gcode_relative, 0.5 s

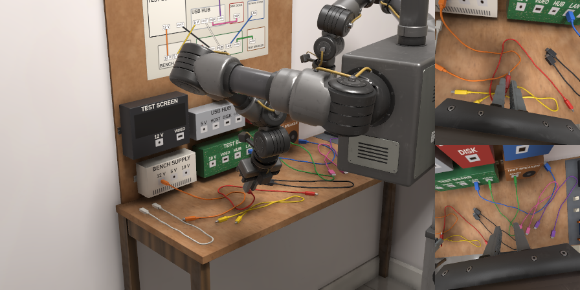R 447 -251 216, 26 -3 -97, -9 -100 0, 26. L 452 73 68, 52 -25 -82, -41 -91 1, 10. Base. Camera -486 1358 780, 59 -73 -35, -78 -63 -2

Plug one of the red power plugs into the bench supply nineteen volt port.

T2 G91 G1 X7.5 Y10.8 Z-5.9 A0.1 B-0.4 C9.9 S9.5
